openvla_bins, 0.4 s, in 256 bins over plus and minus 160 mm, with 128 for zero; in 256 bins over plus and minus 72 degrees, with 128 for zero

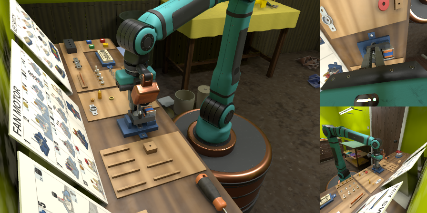R -79 -6 871, -7 82 57, 91 -19 37, 11. Camera 565, 7 -82 -57

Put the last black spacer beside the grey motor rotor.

128 128 128 128 128 128 60
